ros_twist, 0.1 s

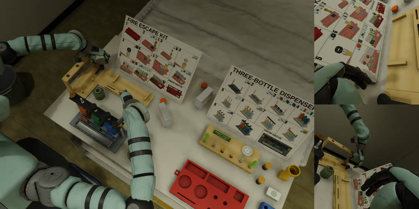R 491 -247 263, 14 16 -98, 63 75 21, 36, tips 13 15 105, 20 63 105, 5 63 105. L 686 76 87, -4 5 -100, -74 67 7, 47, tips 13 -9 105, 20 -69 106, 5 -69 105. Base. Camera 153 -602 1192, 38 24 -89, 53 -85 0

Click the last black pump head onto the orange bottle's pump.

right_twist: {linear: {x: 0.000, y: 0.000, z: 0.000}, angular: {x: 0.00, y: 0.00, z: 0.00}}
right_gripper: {position: 0.036}
right_thumb: {thumb_x: 0.000, thumb_y: 0.000, thumb_z: 0.000}
right_index: {index_x: 0.000, index_y: 0.000, index_z: 0.000}
right_middle: {middle_x: 0.000, middle_y: 0.000, middle_z: 0.000}
left_twist: {linear: {x: 0.004, y: 0.007, z: -0.077}, angular: {x: 0.00, y: 0.00, z: 0.00}}
left_gripper: {position: 0.041}
left_thumb: {thumb_x: 0.002, thumb_y: -0.065, thumb_z: 0.000}
left_index: {index_x: 0.000, index_y: 0.052, index_z: 0.000}
left_middle: {middle_x: 0.000, middle_y: 0.050, middle_z: -0.001}
cmd_vel: {linear: {x: 0.000, y: 0.000}, angular: {z: 0.00}}
